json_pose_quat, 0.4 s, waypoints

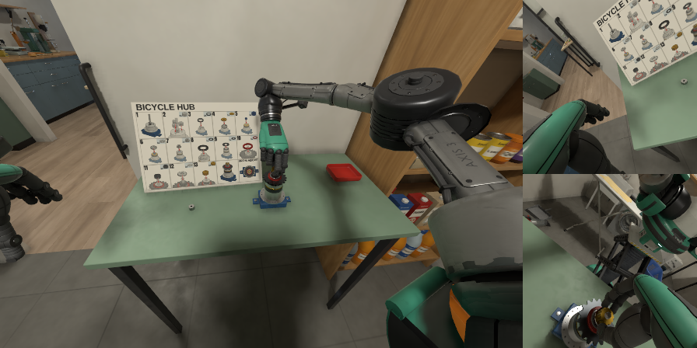R 511 -269 142, 0 1 -100, -97 22 0, 22, tips 16 27 124, 24 64 126, 6 63 126, -10 43 56, -22 42 51. L 451 213 194, 0 0 -100, -100 0 0, 96, tips 15 12 123, 21 -106 124, 4 -106 125, -13 -107 122, -28 -104 102. Base. Camera 143 -37 448, 71 -36 -61, -41 -91 6
{"right": {"position": [0.511, -0.269, 0.142], "rotation": [0.002, -0.623, 0.782, 0.004], "gripper": 0.022, "thumb": [0.016, 0.027, 0.124], "index": [0.024, 0.064, 0.126], "middle": [0.006, 0.063, 0.126], "ring": [-0.010, 0.043, 0.056], "little": [-0.022, 0.042, 0.051]}, "left": {"position": [0.451, 0.213, 0.194], "rotation": [0.001, -0.707, 0.707, 0.002], "gripper": 0.096, "thumb": [0.015, 0.012, 0.123], "index": [0.021, -0.106, 0.124], "middle": [0.004, -0.106, 0.125], "ring": [-0.013, -0.107, 0.122], "little": [-0.028, -0.104, 0.102]}, "base": [0.000, 0.000, 0.000]}

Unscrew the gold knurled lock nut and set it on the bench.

{"right": {"position": [0.510, -0.270, 0.142], "rotation": [0.000, -0.225, 0.974, 0.000], "gripper": 0.027, "thumb": [0.015, 0.026, 0.124], "index": [0.024, 0.069, 0.126], "middle": [0.006, 0.068, 0.126], "ring": [-0.010, 0.041, 0.060], "little": [-0.021, 0.041, 0.052]}}
